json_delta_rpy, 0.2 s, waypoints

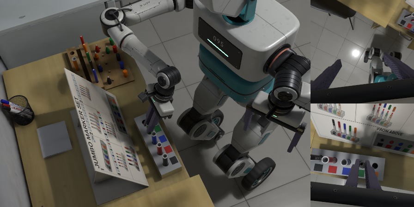R 432 -36 83, 34 -8 -94, -24 -97 0, 17. L 249 330 306, 0 0 -100, 33 -94 0, 128. Base. Camera 820 625 1398, -30 -46 -84, -79 61 -6

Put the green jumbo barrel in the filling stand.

{"right": {"position": {"x": 0.0, "y": 0.0, "z": 2.0}, "grip": 0.26}, "left": {"position": {"x": -0.2, "y": 0.0, "z": -0.1}}, "base": {"forward": -0.1, "left": 0.1, "turn_left": 0.0}}
